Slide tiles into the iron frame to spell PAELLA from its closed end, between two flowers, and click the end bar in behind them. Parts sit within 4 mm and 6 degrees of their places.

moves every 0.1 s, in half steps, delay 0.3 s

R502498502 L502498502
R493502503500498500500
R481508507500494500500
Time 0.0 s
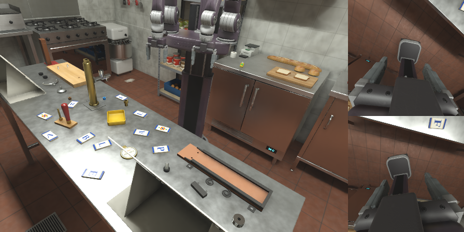C534 R479603549500600499405500532094e486481574 L543596521500600500405500532094e564480551

R456518511500488500500
R428528517500480500466
R407536522500470500500
R395542524500462502500
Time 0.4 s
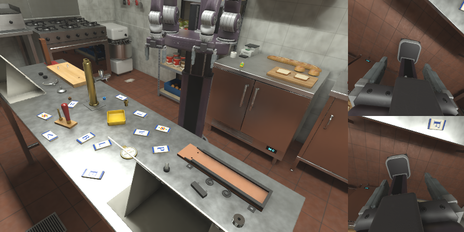C534 R476604550500600499404500529094e485482574 L543595521500600500405500532094e564480551

R389544523500456502500
R389546525500450502500
R390544527500448502500
R390544527500446502500
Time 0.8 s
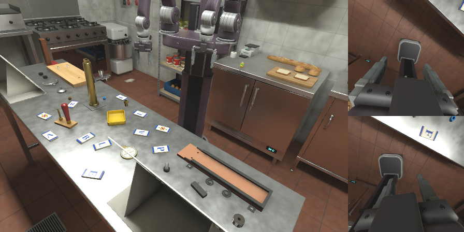C534 R456612553501600499400501507060e471488571 L543595521500600500405500532094e564480551

R388544527500444502500
R389546525499444504500
R389546525499444504500
R389544525500444502500
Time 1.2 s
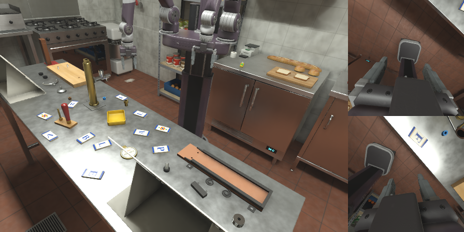C534 R433622558501600499405501469060e452498573 L543595521500600500405500532094e564479551

R389544525500446502500
R389544523499448504500
R389544523499452504500
R391544523500456502500
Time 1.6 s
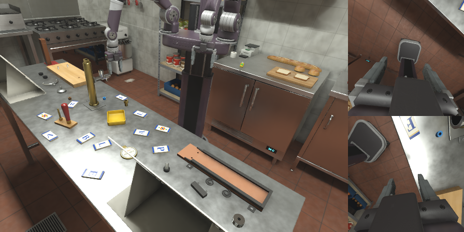C534 R406633564502600500428501431060e434514579 L543595521500600500405500532094e564479551

R399540522500462502500
R414534519499470504500
R437524514499480504500
R460514510499488504500
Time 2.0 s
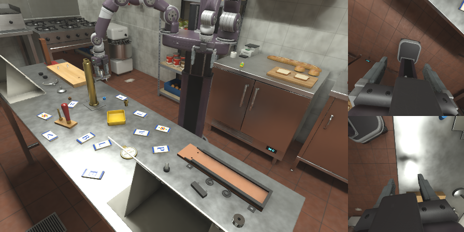C534 R386641568502600500451501413060e426526582 L543595521500600500405500532094e564479551

R479506505
R493500503500498502500
hold
hold
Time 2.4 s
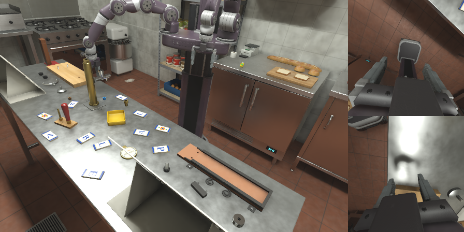C534 R374646571501600500463500407060e420540586 L543595521500600500405500532094e565479551

hold
R502498500
hold
B505500500
B512501499
B521501499
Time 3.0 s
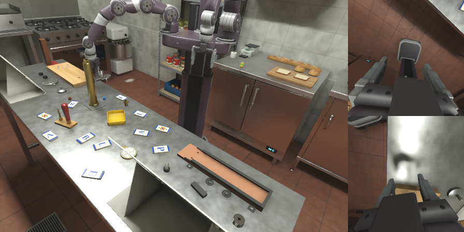C534 R374646571500600500463500407060e420540586 L543595521500600500405500532094e564479551

B529502498
B536502498
B543502498
B550502498
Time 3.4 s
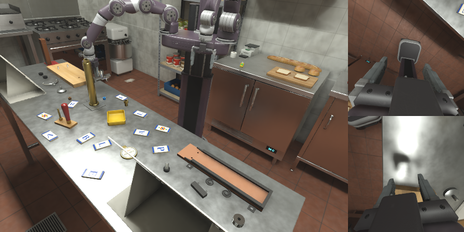C534 R372646565500600499463499407060e418540579 L541595514500600499405500533094e562480543

B555503497
B559503496
B563503496
B566503496
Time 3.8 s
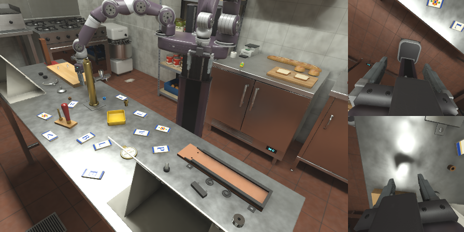C534 R366646546500600500462500408060e412540560 L534595494500600499406500533094e556480524

B567504496
B568504496
B568504497
B566503497
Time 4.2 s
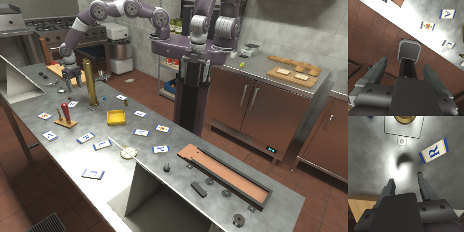C534 R357646522500600500461500408060e404540535 L525595468500600500406500534094e548480497

B563503497
B559503496
B554503497
B549502497
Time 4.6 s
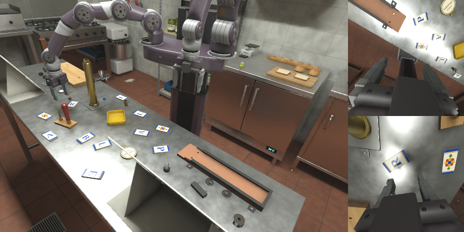C534 R349646496500600500460500408060e396540510 L516596441500600500406500535094e539479471

B543502498
B536502498
B528502498
B521501498
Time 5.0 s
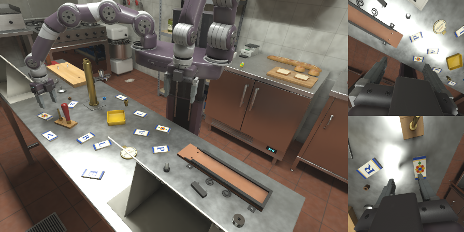C534 R342646478500600500459500409060e389540491 L509596421500600500407500536094e532479450

B512501499
hold
hold
R507504505500500500494
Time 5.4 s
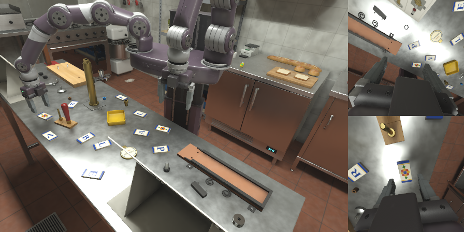C534 R339646469500600500459500409060e387540483 L506596412500600500407500537094e529479442

R510516504
R510534502
R510544502
R508542503500502502500
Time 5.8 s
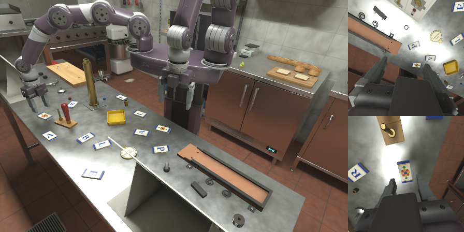C534 R340648471500600500459500409054e387541483 L506595413500600499407500537094e529479441

R505534505
R505522505
R502512500
hold
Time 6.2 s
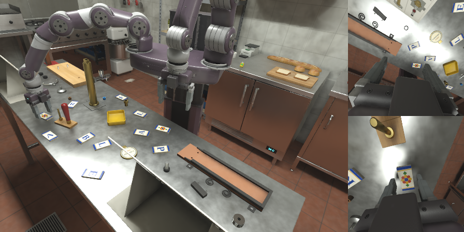C534 R341657471500600500458500409054e386548483 L506595412500600500407500537094e529479441

hold
hold
hold
hold
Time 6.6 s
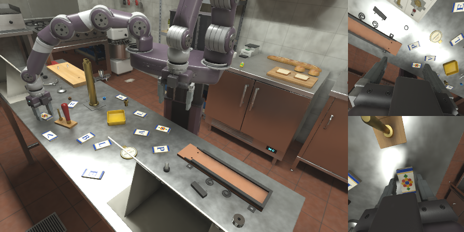C534 R341659471500600500458500409054e386550483 L506595412500600500407500537094e529479441

hold
R504496503
R504494503
hold
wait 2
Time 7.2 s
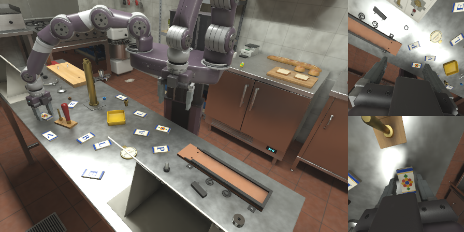C534 R341659471500600500458500409054e386550483 L506595412500600500407500537094e529479441

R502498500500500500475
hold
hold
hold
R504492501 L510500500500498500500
